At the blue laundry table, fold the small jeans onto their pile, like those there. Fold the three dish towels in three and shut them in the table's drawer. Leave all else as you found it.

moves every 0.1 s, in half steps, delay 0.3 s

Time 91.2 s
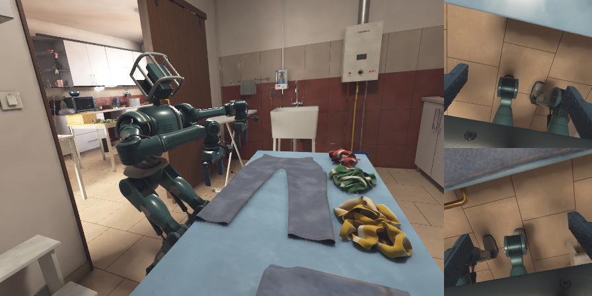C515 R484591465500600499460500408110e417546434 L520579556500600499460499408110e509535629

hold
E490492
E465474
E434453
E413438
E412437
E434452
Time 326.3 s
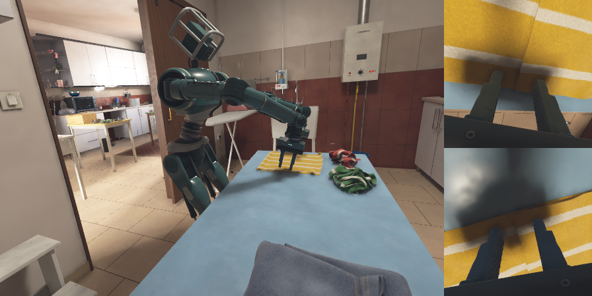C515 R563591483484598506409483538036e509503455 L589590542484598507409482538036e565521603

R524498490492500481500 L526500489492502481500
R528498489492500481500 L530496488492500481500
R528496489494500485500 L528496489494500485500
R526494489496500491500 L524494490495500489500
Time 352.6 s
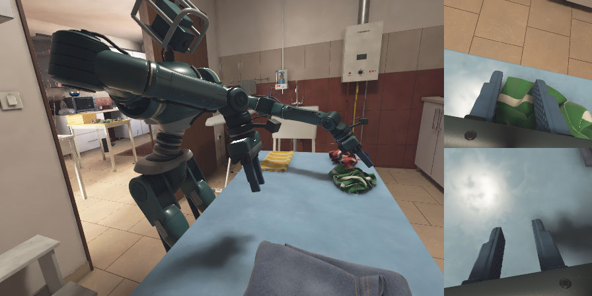C515 R518561378524597490461500408033e442486349 L634581452558577473461497408036e548525517

L506516498
L506518498
L508520499499502498500
L508522499
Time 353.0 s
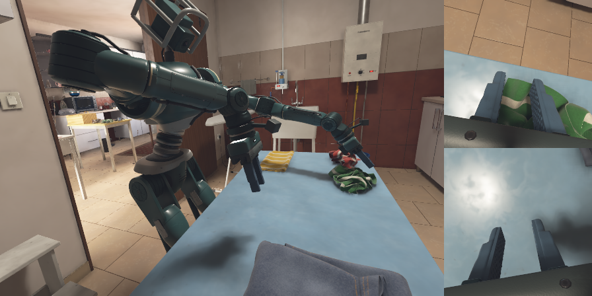C515 R518561378524597490461500408033e441486349 L635583452558577473461497408030e547525514

L506524498
L504520498
L502516499
L503512501
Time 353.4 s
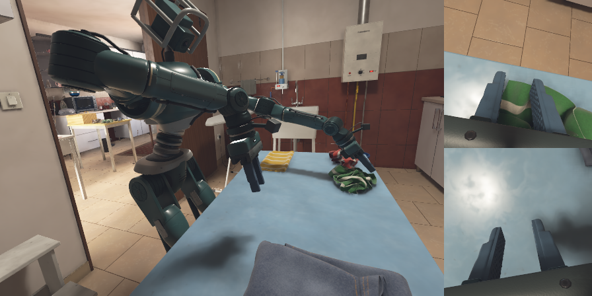C515 R518561378524597490461500408033e441486349 L636588452558576472460496408030e545526508

L500510500
hold
hold
hold
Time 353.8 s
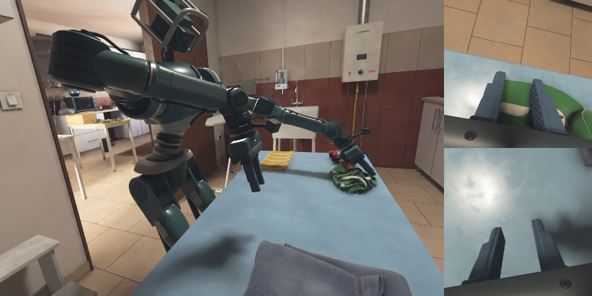C515 R518561378524597490461500408033e441486349 L637591452558576472460496408030e543525503

hold
L500502500
L500504500
L500504500
hold
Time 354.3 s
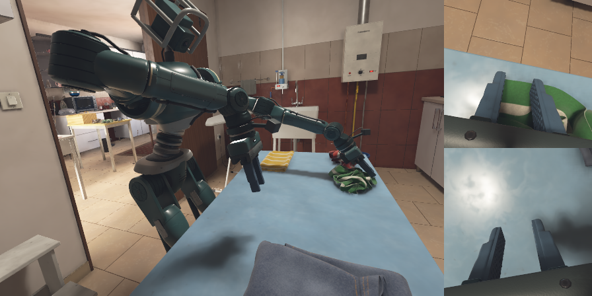C515 R518561378524597490461500408033e441486349 L636592452558576472460496408030e543525502

L500502500
L500504500
L497504499
hold
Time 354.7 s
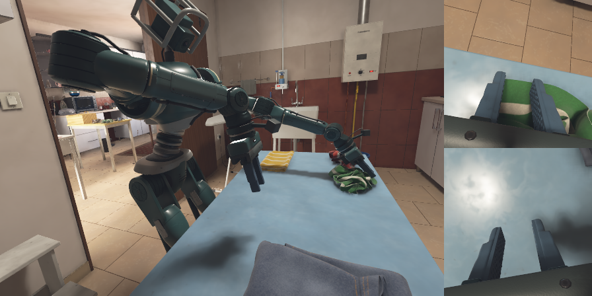C515 R518561378524597490461500408033e441486349 L636593452558576472460496408030e542525501

L501502502
hold
L500500500
hold
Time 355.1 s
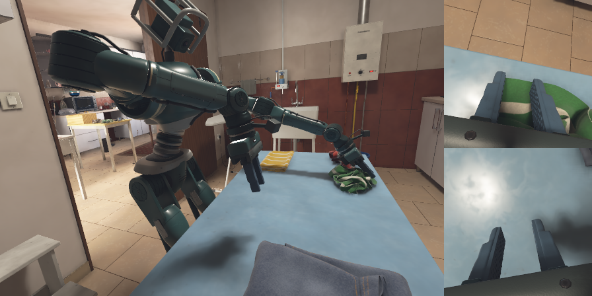C515 R518561378524597490461500408033e441486349 L636593452558576472460496408030e542525500

L499502498500500500490
L495504493500500500490
L494504491500500500490
L496504495500500500490
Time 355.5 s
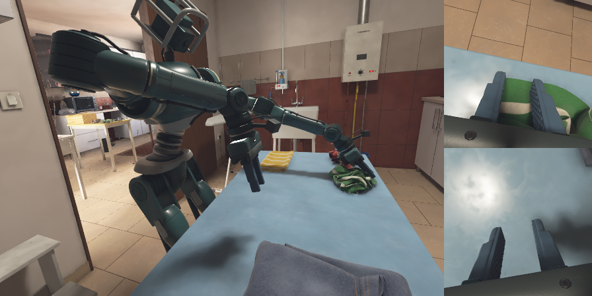C515 R518561378524597490461500408033e441486349 L636594451558576472460496408028e542525499

L497504499500500500491
L498504501501500502495
hold
hold
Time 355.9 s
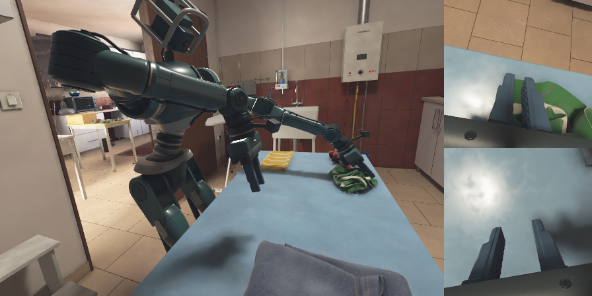C515 R518561378524597490461500408033e442486349 L636594450559576472460497408008e542525499

hold
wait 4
L500498500500500500531e505504513
L500494500e509508527
L499486503
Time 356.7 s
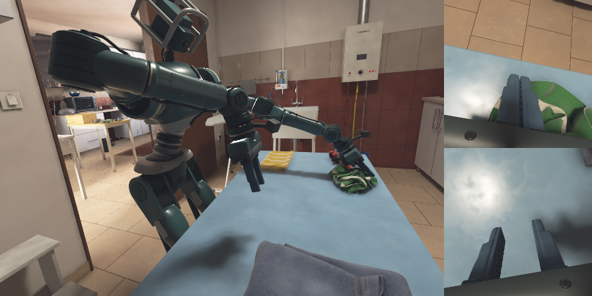C515 R518561378524597490461500408033e441486349 L636594450558576472460496408001e542525499

L497478503
L498472505501500502500
L498468505
L499468503
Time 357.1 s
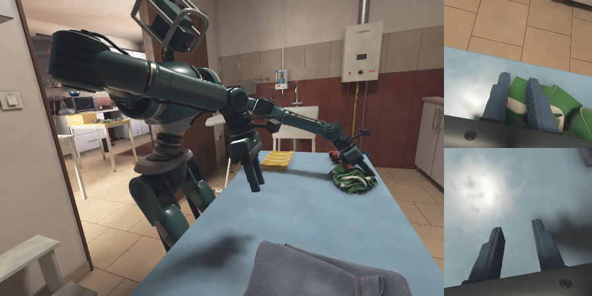C515 R518561378524597490461500408033e441486349 L635590451558576472460497408029e544526507

L498474505
L499482503500498500500
L500488500
L500494500
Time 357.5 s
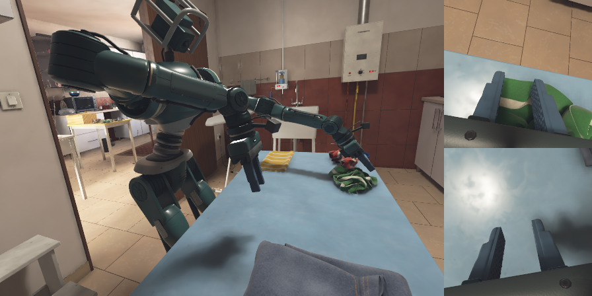C515 R518561378524597490461501408033e441486349 L635584452558577472461497408032e547525513

hold
L500500500
hold
hold
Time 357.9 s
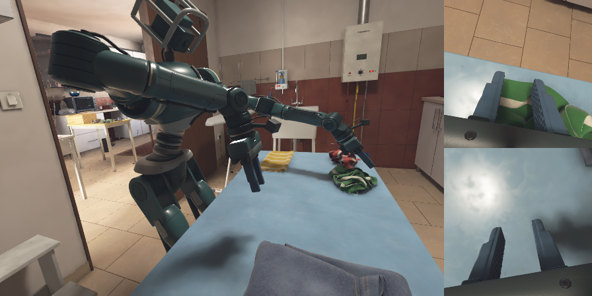C515 R518561378524597490461500408033e441486349 L635582452558577473461497408032e547525514

hold
R500502500 L500498500
R500508500e500508500 Le502502506
R500516500e500516500 Le504510509
R500522500e500524500 Le505516511
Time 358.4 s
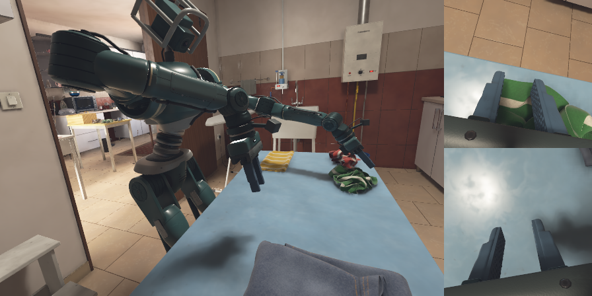C515 R518561378524597490461500408033e442486349 L635582452558577473461497408032e547525514

R500528500e500530500 Le507518512
R500534500e500534500 Le508522514
R500536500e500536500 Le507524512
R500538500e500538500 L500500500e506524510
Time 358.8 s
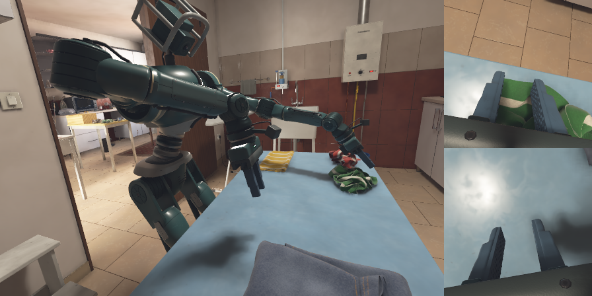C515 R518566378524597490461500408033e442491349 L635582452558577473461497408032e548528516

R500538500e500540500 Le506524510
R500536500e500538500 Le506522509
R500532500e500532500 L499500498e505520507
R500526500e500526500 L500500500e504516505
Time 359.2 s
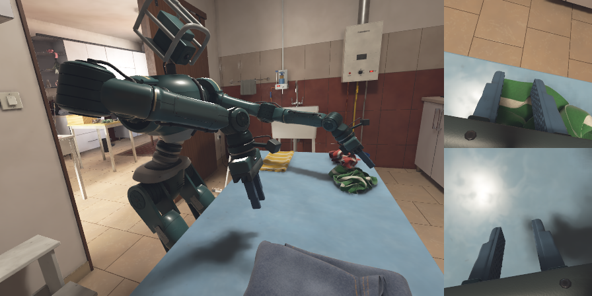C515 R518575378524597490461500408033e442499349 L635582452558577473461497408032e550533519

R500520500e500520500 Le503512503
R500514500e500514500 L500502500
hold
L500500500
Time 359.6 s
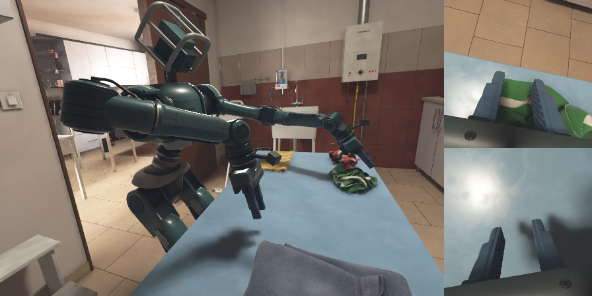C515 R518581378524597490461500408033e442505349 L635582452558577473461497408032e551537520

hold
hold
hold
L501506502
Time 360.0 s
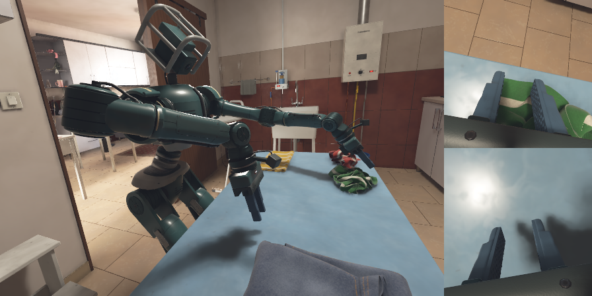C515 R518581378524597490461500408033e441506349 L635582452558577473461497408032e551537520

L502510504
L502518504
L502522506
L502528504500502500500
L502530504
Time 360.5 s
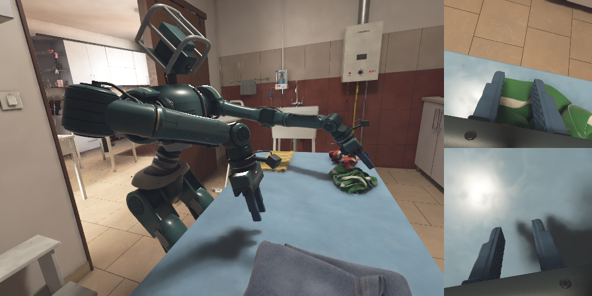C515 R518581378524597490461500408033e442506349 L635584453558576473461497408032e551538520

L501528502
L500524500
L500518500
L500512500
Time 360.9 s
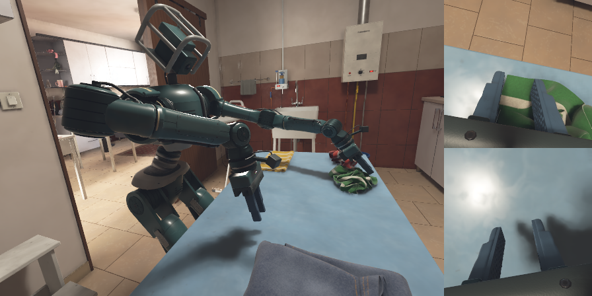C515 R518581378524597490461500408033e442506349 L635590453558577472460497408032e550541520

L500506500
hold
hold
hold
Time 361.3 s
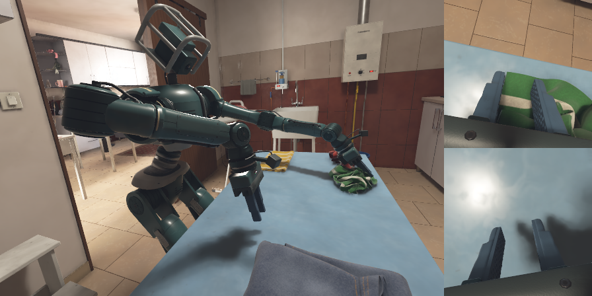C515 R518581378524597490461500408033e442506349 L635593453558576472460497408032e549542519

L500504500
L500506500
hold
hold
L500508500
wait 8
L498508496499500503490
L496508491499500503490
L495508487501500502490
L494508490501500502490
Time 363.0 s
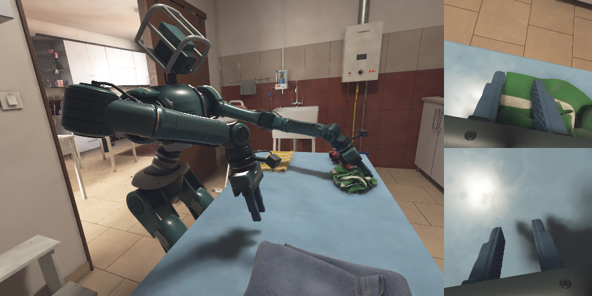C515 R518581378524597490461500408033e442506349 L635593453558576472460497408029e549542519

L495508493501500502490
L498508496501500502494
L499506498
hold
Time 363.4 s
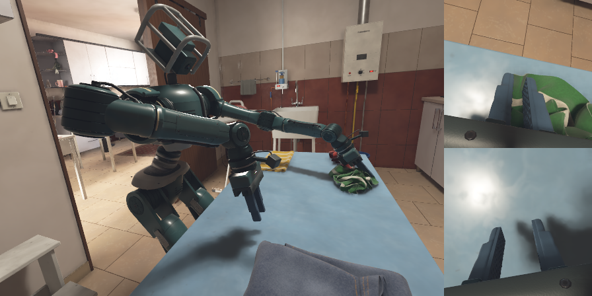C515 R518581378524597490461500408033e442506349 L635593451558576472461497408009e549542517

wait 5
L500504500500500500500
hold
hold
hold
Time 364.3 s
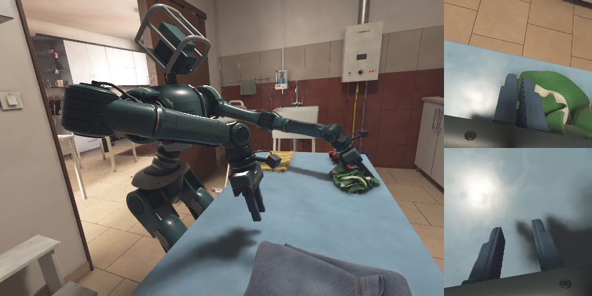C515 R518581378524597490461500408033e442506349 L635593451558577472461497408006e549542517

L500502500
L500500500
hold
L500500500
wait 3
L500496500
L498492501
L498486501
L499480503500500500495
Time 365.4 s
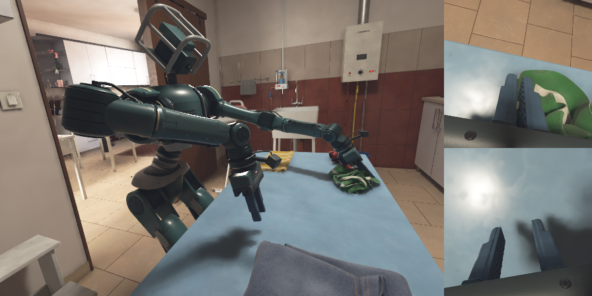C515 R518581378524597490461500408033e442506349 L634593451558577472461497408006e549542517

L496474502
L496474502
L496476502
L496480502
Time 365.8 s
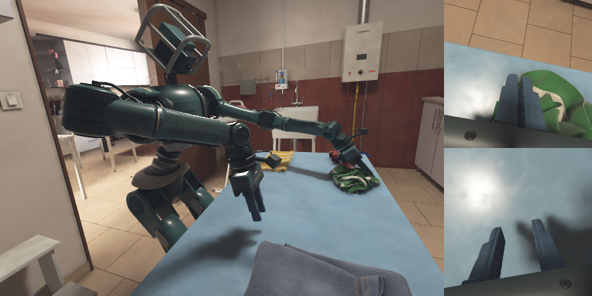C515 R518581378524597490461500408033e442506349 L634589451558577472461497408002e550541519

L498484501
L500488500498500501500
hold
hold
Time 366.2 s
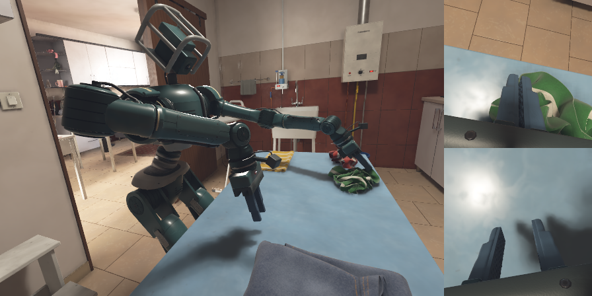C515 R518581378524597490461500408033e442506349 L633584452558577472461497408002e550539521

hold
L497488499501500497500
L494476496500500496500
L491460493500500494500
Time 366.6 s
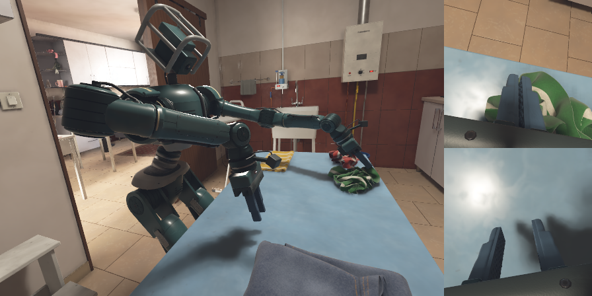C515 R518581378524597490461500408033e442506349 L633583452558577472461496408002e551539521

L488448492499498492500
L484436492500498489500
L481430490499500487500
L479428491499500487500e505478522
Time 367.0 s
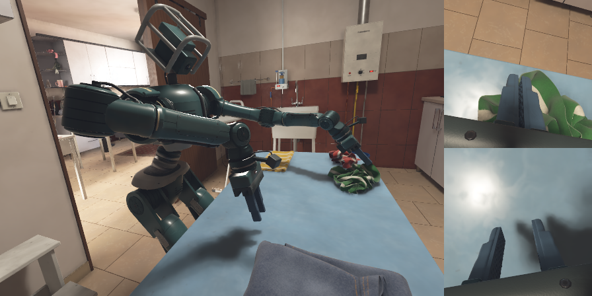C515 R518581378524597490461500408033e442506349 L632576451561574472461497408002e551537524

L477428490497500488500e506474519
L475428491495500487500
L471428492495500487500
L469428493495500487500
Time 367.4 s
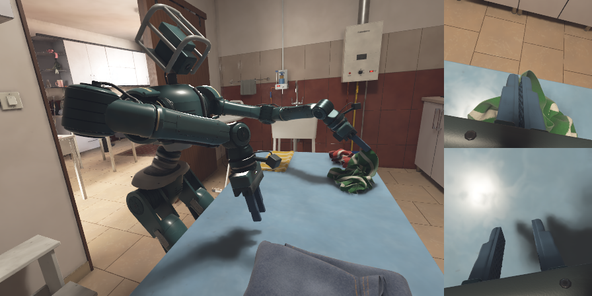C515 R518581378524597490461500408033e442506349 L627561449568568472461500408002e553533528

L468428491495500487500
L467430494495500489500
L466430497495500489500
L464430497495500487500e503476512
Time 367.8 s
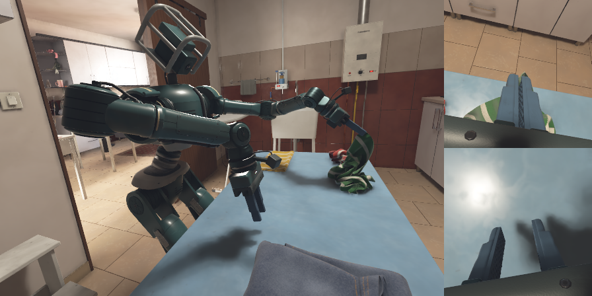C515 R518581378524597490461500408033e442506349 L621545447574559469461500408002e553529531

L464432495495500487500
L464432497495500487500
L462432498495500487500
L461434499495500489500
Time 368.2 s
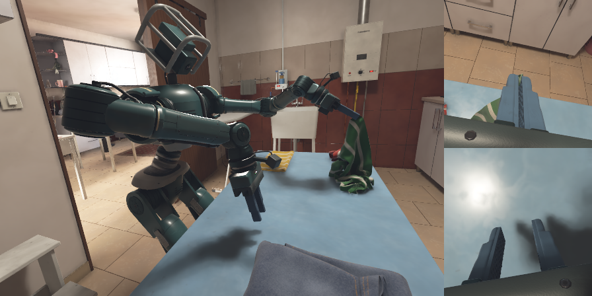C515 R518582378524597490461500408033e442506349 L613529447579551467461500408002e554525533

L459434500495500489500
L457434500495500489500e502470504
L458436502495500489500
L456436503495500487500
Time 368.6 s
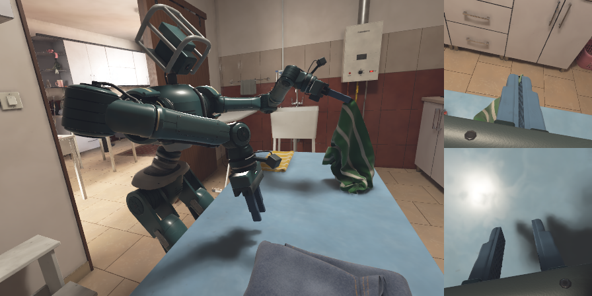C515 R518581378524597490461500408033e442506349 L605514446584542465461500408002e554520533

L453438502495500487500
L456442503495500489500
L463452504497500493500
L471464503498500494500
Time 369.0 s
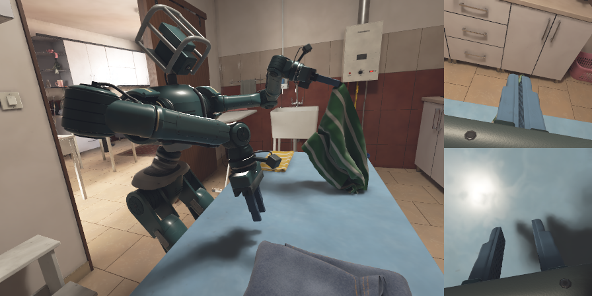C515 R518581378524597490461500408033e441506349 L595500447587533463461500408002e554515533

L479476502498500494500
hold
L498496501
hold
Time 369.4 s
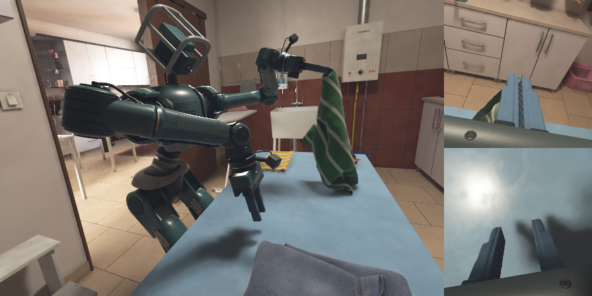C515 R518581378524597490461500408033e441506349 L587491448589527462461500408002e554511532

hold
hold
hold
hold
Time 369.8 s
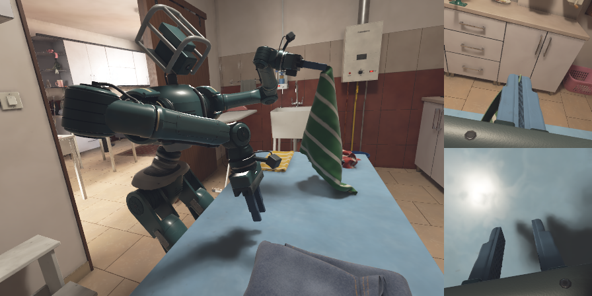C515 R518581378524597490461500408033e441506349 L587490448589526462461500408002e554511532

R500494500e500492500 L500496500e501490502
R500482500e500480500 L500482500e501478502
R500466500e500466500 L500466500e500464500
R500454500e498458501 L500454500e499456498
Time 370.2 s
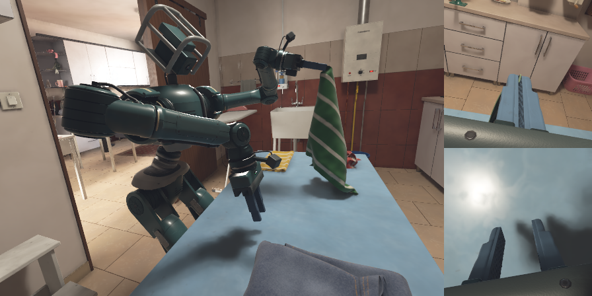C515 R518581378524597490461500408033e441506349 L587490448589526462461500408002e554510532

R500450500e496458500 L500450500e498456496
R498460501e497464499 L500460500e499464498
R500462500e500464500 L500462500e500462500
R500464500e500464500 L500464500e500464500
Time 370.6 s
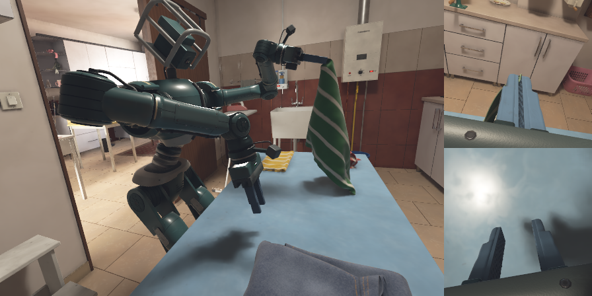C515 R518573378524597490461501408033e441498349 L587482448589526462461500408002e554501532

R500466500e500464500 L500466500e500466500
R500466500e500464500 L500466500e500466500
R502466499e502466499 L500466500e500466500
R500466500e502464499 L500466500e501464502
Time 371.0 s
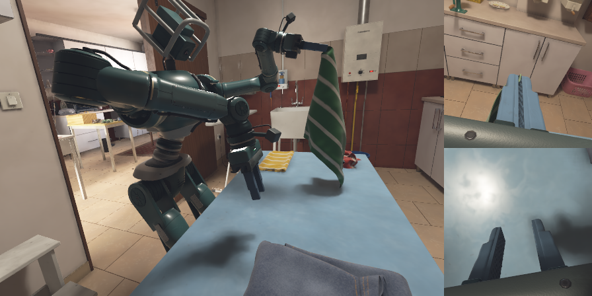C515 R518565378524597490461500408033e441490349 L587473448589526462461500408002e554493532

R500474500e504462500 L500474500e502466504
R500488500 L500488500
L500498500
hold
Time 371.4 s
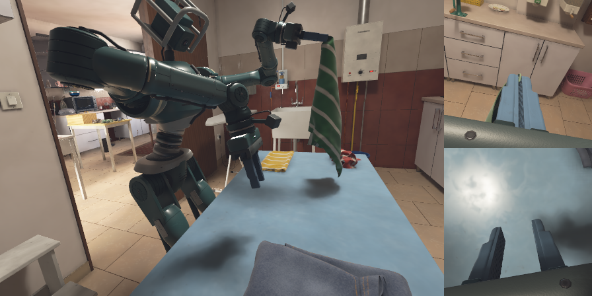C515 R518557378524597490461501408033e441482349 L587466448589526462461500408002e554486532

hold
hold
hold
hold
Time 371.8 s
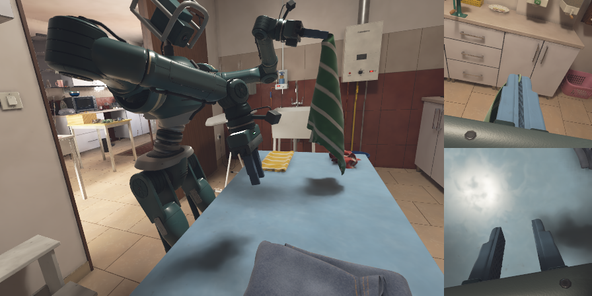C515 R518557378524597490461500408033e442481349 L587465448589526462461500408002e554485532

hold
hold
hold
hold
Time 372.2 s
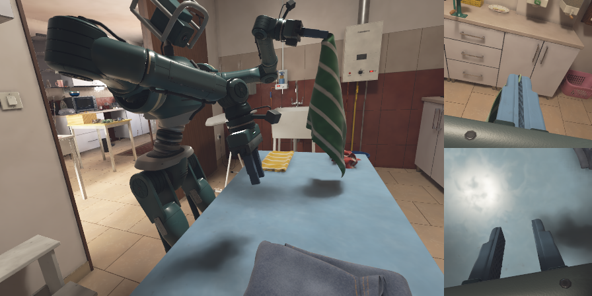C515 R518556378524597490461500408033e441481349 L587465448589526462461500408002e554485532

hold
hold
hold
hold
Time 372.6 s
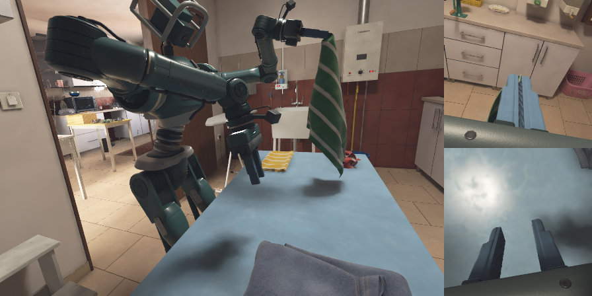C515 R518556378524597490461500408033e441481349 L587465448589526462461500408002e554485532

hold
hold
hold
hold
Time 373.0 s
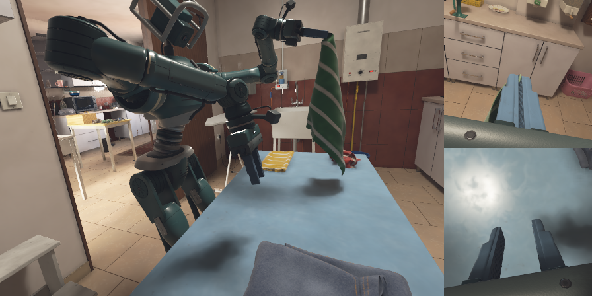C515 R518556378524597490461500408033e441481349 L587465448589526462461500408002e554485532

hold
hold
hold
hold
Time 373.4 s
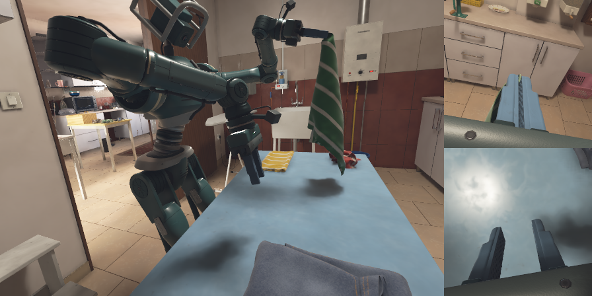C515 R518556378524597490461500408033e441481349 L587465448589526462461500408002e554485532

hold
hold
hold
hold
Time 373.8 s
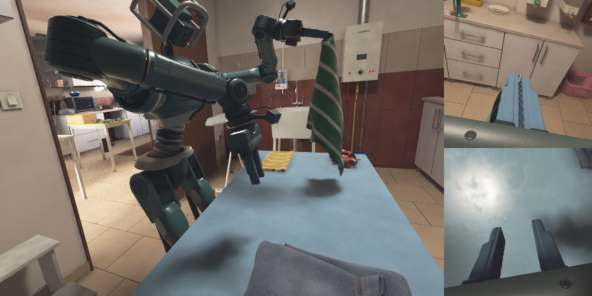C515 R518556378524597490461500408033e441481349 L587465448589526462461500408002e554485532

hold
hold
hold
hold
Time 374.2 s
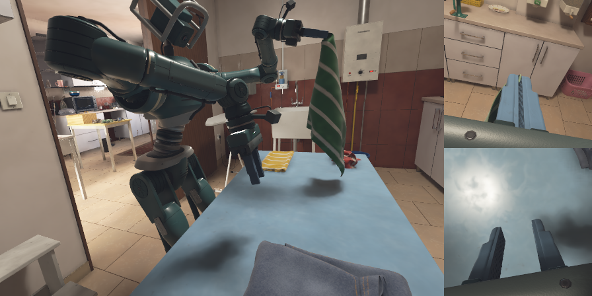C515 R518556378524597490461500408033e441481349 L587465448589526462461500408002e554485532

hold
hold
hold
hold
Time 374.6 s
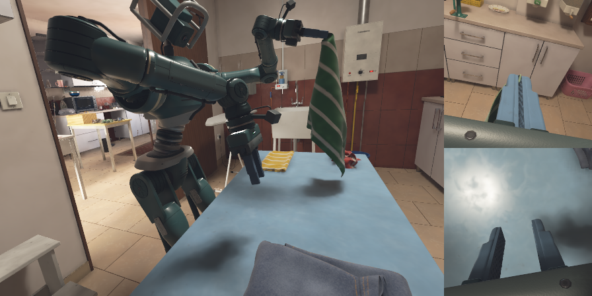C515 R518556378524597490461500408033e441481349 L587465448589526462461500408002e554485532

hold
hold
hold
hold
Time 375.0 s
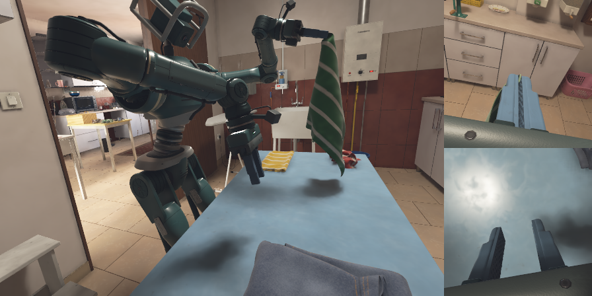C515 R518556378524597490461500408033e441481349 L587465448589526462461500408002e554485532

hold
hold
hold
hold
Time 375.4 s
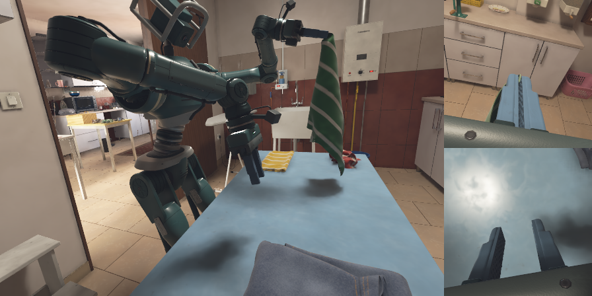C515 R518556378524597490461500408033e441481349 L587465448589526462461500408002e554485532

hold
hold
hold
hold
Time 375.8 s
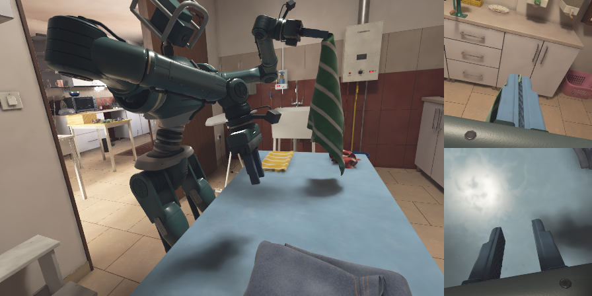C515 R518556378524597490461500408033e441481349 L587465448589526462461500408002e554485532

hold
hold
hold
hold
